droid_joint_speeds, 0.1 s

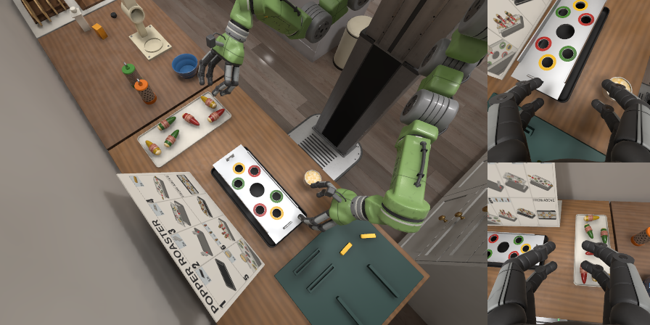R joints 5 -24 85 73 43 -111 119, 591 -210 1117, 67 6 -74, 9 -100 0, 40, tips 18 -27 146, 18 28 147, -18 28 147, -18 -28 146. L joints 22 -11 82 32 75 -117 47, 569 235 968, 29 -50 -81, -91 -41 -7, 92, tips 18 59 146, 18 -49 146, -18 -50 146, -18 47 146. Torso joints 741. Base. Camera 802 230 1674, -21 -31 -93, -78 62 -3

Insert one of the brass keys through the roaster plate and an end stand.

[0.00, 0.01, 0.00, -0.01, 0.00, 0.00, 0.00, 0.68, 0.000, 0.000, 0.000, 0.000, 0.000, 0.000, 0.000, 0.000, 0.000, 0.000, 0.000, 0.000, 0.67, -0.47, 0.15, 0.17, 0.45, 0.07, -0.21, 0.42, 0.000, -0.031, 0.000, 0.000, 0.029, 0.000, 0.000, 0.039, 0.000, 0.000, -0.029, 0.000, 0.000, 0.000, 0.000, 0.00]
